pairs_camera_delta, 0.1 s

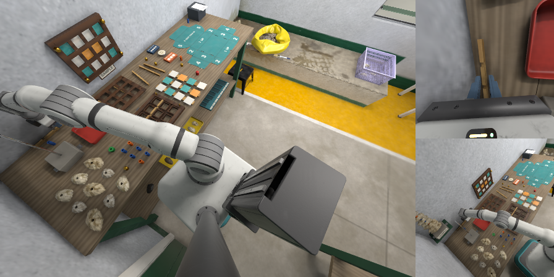R -792 -77 725, -29 25 93, 82 56 10, 18. Base. Camera 1486, 0 -41 -91

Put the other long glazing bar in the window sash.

position x=-6 y=+4 z=+15 rotation rx=+0.0 ry=-0.2 rz=+0.1 | base forward=+0 left=+0 turn_left=+0.0
